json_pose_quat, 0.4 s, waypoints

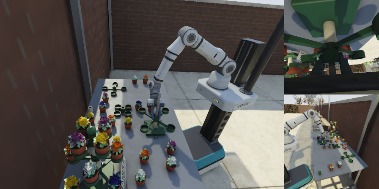R 621 54 851, 26 72 -64, -94 34 1, 32. Base. Camera 1049 650 1506, -38 -74 -55, -91 42 7
{"arm": {"position": [0.621, 0.054, 0.851], "rotation": [0.345, -0.517, 0.744, 0.245], "gripper": 0.032}, "base": [0.000, 0.000, 0.000]}

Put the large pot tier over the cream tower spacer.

{"arm": {"position": [0.620, 0.053, 0.848], "gripper": 0.046}}
